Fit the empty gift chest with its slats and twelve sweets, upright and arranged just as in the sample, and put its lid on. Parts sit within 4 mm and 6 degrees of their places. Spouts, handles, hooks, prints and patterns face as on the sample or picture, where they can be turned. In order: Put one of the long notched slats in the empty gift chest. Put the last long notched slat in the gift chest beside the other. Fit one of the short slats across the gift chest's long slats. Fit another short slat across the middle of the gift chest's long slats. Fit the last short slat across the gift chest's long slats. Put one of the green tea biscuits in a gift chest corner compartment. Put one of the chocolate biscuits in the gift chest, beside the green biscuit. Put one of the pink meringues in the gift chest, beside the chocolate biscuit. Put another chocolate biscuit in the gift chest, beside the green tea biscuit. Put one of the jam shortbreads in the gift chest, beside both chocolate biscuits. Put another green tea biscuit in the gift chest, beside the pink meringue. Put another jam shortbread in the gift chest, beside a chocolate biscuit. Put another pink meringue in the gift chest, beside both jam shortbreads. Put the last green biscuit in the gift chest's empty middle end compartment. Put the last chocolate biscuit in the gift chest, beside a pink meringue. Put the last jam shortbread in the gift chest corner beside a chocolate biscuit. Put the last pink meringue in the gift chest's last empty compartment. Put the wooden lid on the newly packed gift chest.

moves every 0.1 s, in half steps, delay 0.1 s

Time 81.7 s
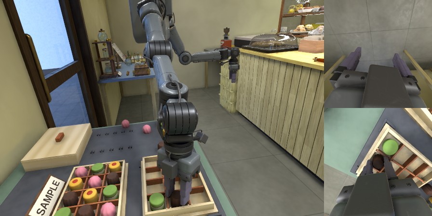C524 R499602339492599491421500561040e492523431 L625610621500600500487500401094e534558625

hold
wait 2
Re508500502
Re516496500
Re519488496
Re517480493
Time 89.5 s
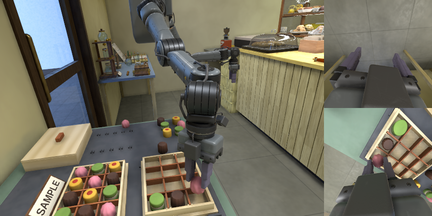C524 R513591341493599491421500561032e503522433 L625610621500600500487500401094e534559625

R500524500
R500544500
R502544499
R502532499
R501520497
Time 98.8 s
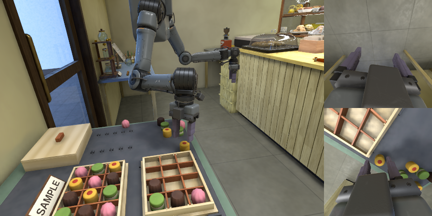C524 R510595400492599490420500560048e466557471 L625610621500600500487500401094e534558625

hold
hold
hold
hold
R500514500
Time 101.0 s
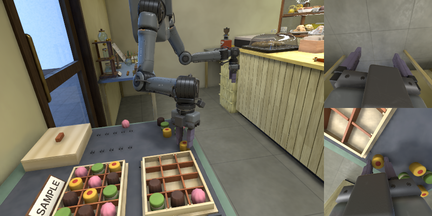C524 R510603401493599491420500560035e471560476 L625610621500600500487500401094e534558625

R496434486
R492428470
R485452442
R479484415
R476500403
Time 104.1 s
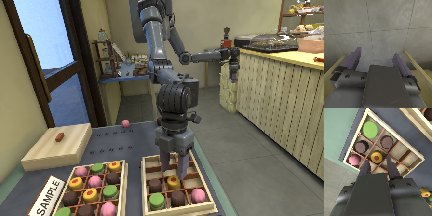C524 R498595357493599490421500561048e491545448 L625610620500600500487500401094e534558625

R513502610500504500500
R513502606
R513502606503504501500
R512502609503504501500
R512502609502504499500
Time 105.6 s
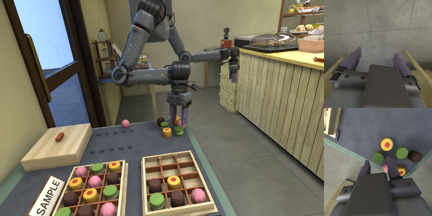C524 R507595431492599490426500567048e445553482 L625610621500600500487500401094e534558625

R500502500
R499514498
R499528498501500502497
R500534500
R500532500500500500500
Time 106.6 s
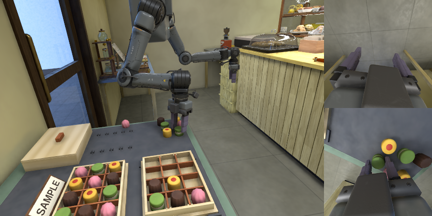C524 R507604430491599491426499567042e449557488 L625610621500600500487500401094e534558625

R500500500500500500497
hold
hold
R500496500
R500478500e486490480
R499456498e476480466
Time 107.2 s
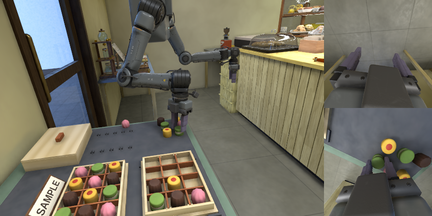C524 R507603431491599492426499567038e449557488 L625610621500600500487500401094e534558625

R500448488e481480463
R502448480e500494484
R504452475500498500500e530524529
R503470450e559536531
R503490417500498500500
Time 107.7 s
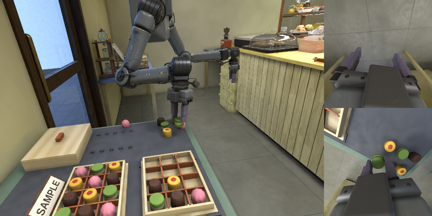C524 R507590425491599491425500567038e448556484 L625610621500600500487500401094e534558625

R505496393500496500500
R506498390
R505500393499496498500
R505500396497496499500
R505500393498496501500
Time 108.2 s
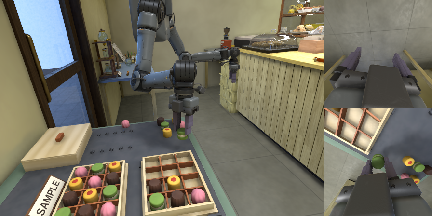C524 R509589397493599492423500564038e468559475 L625610621500600500487500401094e534558625

R506500390498496501500
R507498392
R506498395498498501500
R504500399498496501500
R504500407497494499500
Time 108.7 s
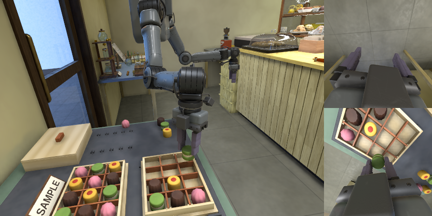C524 R511589369492599492422499562038e485552457 L625610621500600500487500401094e534558625

R503508429
R501516453
R500514477
hold
hold
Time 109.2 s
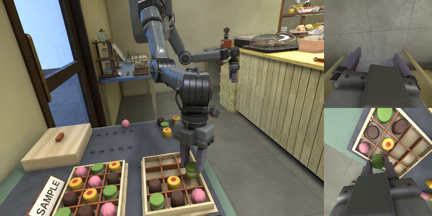C524 R512592355493599491420500560038e495542446 L625610621500600500487500401094e534558625

R499522498
R499542498
R500544500
R500532500
R500520500
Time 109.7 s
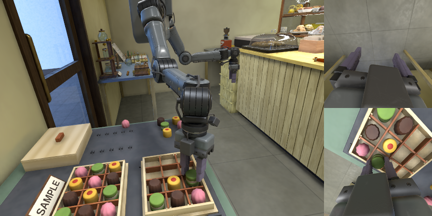C524 R511599355493599491420500560038e497542447 L625610621500600500487500401094e534558625

R500512500500500500511
hold
hold
hold
R500496500
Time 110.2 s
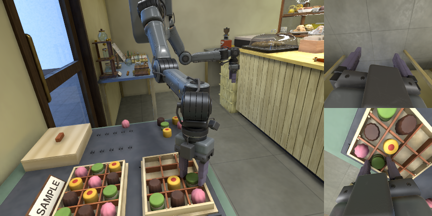C524 R511602355493599491420500560049e497542447 L625610621500600500487500401094e534558625

R499478503
R496460514
R489466545
R481482580
R477496601
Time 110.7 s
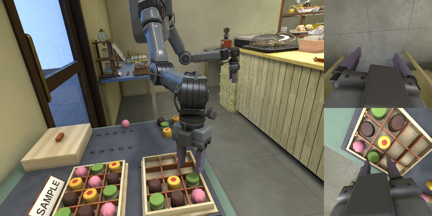C524 R510595361493599490420500560049e493546450 L625610620500600500487500401094e534558625

R477500604
R477502604
R475502605
R475504605
R477504604
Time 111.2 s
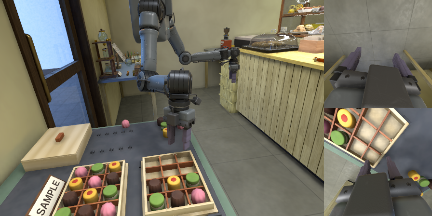C524 R503594389493599490420500560049e476559471 L625610621500600500487500401094e534558625

R477502604
R477502604
R477502604
R477502601
R480502585
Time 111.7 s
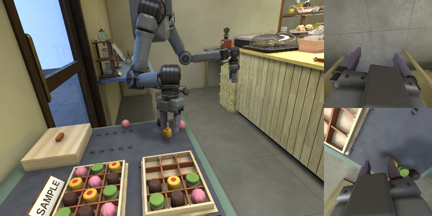C524 R497595417493599490420500560049e458561492 L625610621500600500487500401094e534558625

R484502565
R492500535
hold
hold
hold
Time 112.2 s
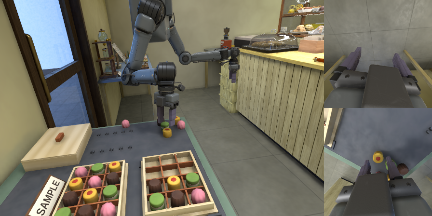C524 R494595429493599490420500560049e450559504 L625610621500600500487500401094e534558625

R500516500
R500530500500500500497
R500536500
R500532500
R500524500
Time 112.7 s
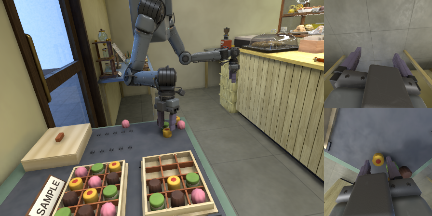C524 R494601429493599491420500560049e452560506 L625610621500600500487500401094e534558625

R500516500
R500506500500500500497
hold
R500500500500500500497
hold
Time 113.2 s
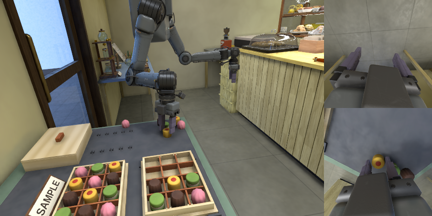C524 R494604429493599491420500560039e454561508 L625610621500600500487500401094e534558625

R500500500500500500497
hold
R500500500500500500497
hold
R500496500
R500476500
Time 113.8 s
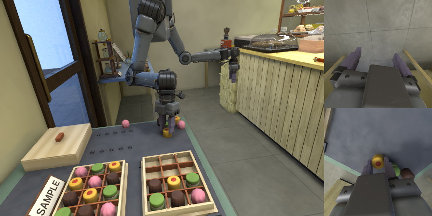C524 R494604429493599491420500560035e454561508 L625610621500600500487500401094e534558625

R498452497
R496436481e471488454
R492432463e484492440
R488454431e516502435
R484484408e541510435
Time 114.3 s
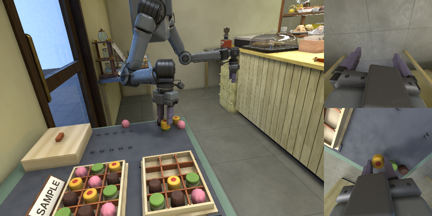C524 R493590423493599490420500560035e450559499 L625610621500600500487500401094e534558625

R484498396e551508432
R480500394
R479500392
R480500394
R481500395
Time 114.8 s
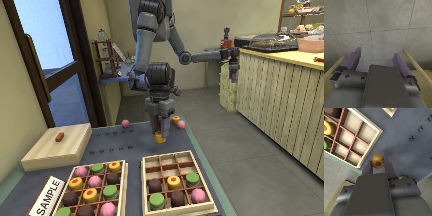C524 R488589395493599491420500560035e463560480 L625610621500600500487500401094e534558625

R481500395
R482502400
R483502411
R487510434
R492518458
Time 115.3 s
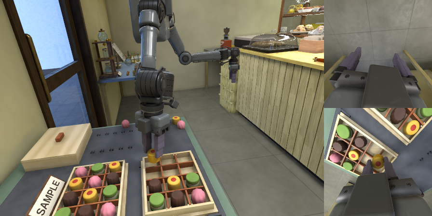C524 R483589368493599491420500560035e476553460 L625610621500600500487500401094e534558625

R496514481
R499506494
hold
hold
R500522500
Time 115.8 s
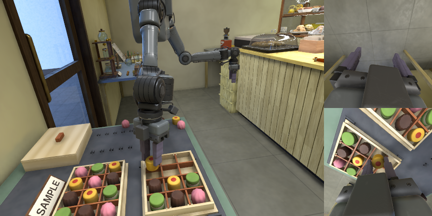C524 R482591364493599491420500560035e479551456 L625610621500600500487500401094e534558625

R500544500
R501544502
R500532500
R500520500498500501500
R500512500500500500513
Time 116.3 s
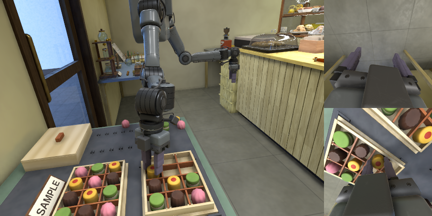C524 R482600364493599491420500560035e482552457 L625610621500600500487500401094e534558625

R500506500
hold
hold
hold
hold
hold
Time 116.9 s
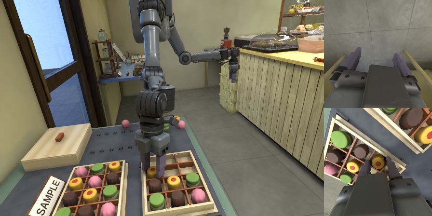C524 R483602364493599491420500560048e483552458 L625610621500600500487500401094e534558625

hold
R500494500 L500496500
R500482500e500482500 L500482500e500482500
R500466500e500464500 L500466500e500464500
R502456499e500456500 L502456499e500456500
R502456499e498458501 L500456500e500458500
R500460500e500458500 L500460500e500458500
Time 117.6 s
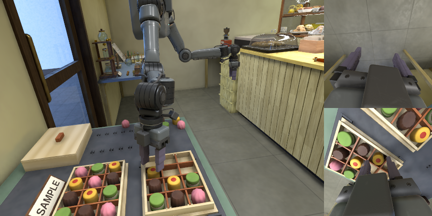C524 R483595364493599491420500560048e482546458 L625603621500600500487500401094e534552625

R500472500e503466501 L500472500e500466500
Re502484499
hold
R498500501
hold
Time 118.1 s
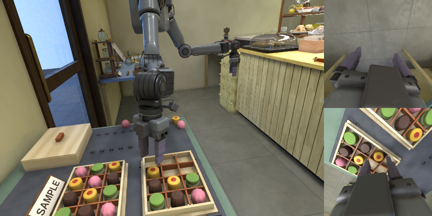C524 R483589364493599491420500560048e483539458 L625597621500600500487500401094e534546625

hold
B501502500
B507510500
B516523500
R506504506500500500500 B524533500
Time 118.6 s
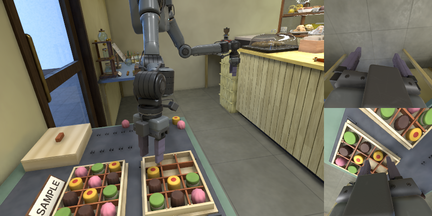C524 R483588365493599490420500560048e484539459 L625597621500600500487500401094e536546626

B527536500
B523532500
B515520500
hold
hold
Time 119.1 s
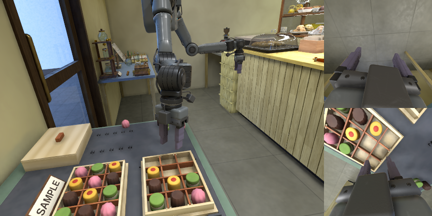C524 R498589381493599491420500560048e498539474 L640597638500600500487500401094e549546641

hold
hold
hold
hold
hold
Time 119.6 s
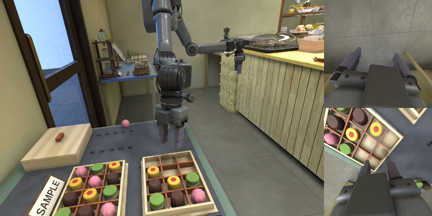C524 R498589380493599490420500560048e497539474 L640597637500600500487500401094e549546641

R505502520502496499500
R510504545502494499500
R513510571503490498500
R518510587505486497500
R520510595505486497500
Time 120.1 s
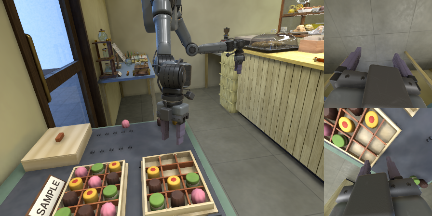C524 R499590389494599491418500557048e495544481 L640597637500600500487500401094e549546641

R519510597505486497500
R519512597506484499500
R521512596506484499500
R519510597505486497500
R519510597505486497500
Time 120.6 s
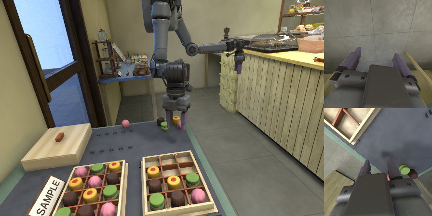C524 R505592416497600495410499544048e489551504 L640597637500600500487500401094e549546641

R521510596505484497500
R519510593505486497500
R515508579505488497500
R513506559503490498500
R506502531
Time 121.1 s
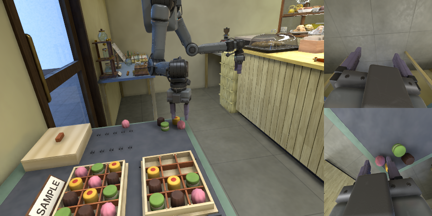C524 R510595441500600499405500532048e484552525 L640597637500600500487500401094e549546641

hold
R500500500
hold
hold
hold
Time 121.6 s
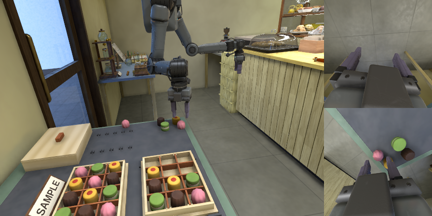C524 R510595445500600499405500530048e483551529 L640597637500600500487500401094e549546641

R499516498503490501500
R499532498503482501497
R502536499500486500500
R501532502
R500524500
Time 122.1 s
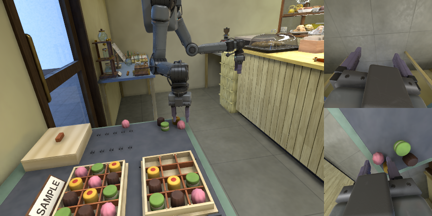C524 R510601445500600501402500521048e487552529 L640597637500600500487500401094e549546641

R499514498
R500506500500500500497
hold
R500500500500500500497
hold
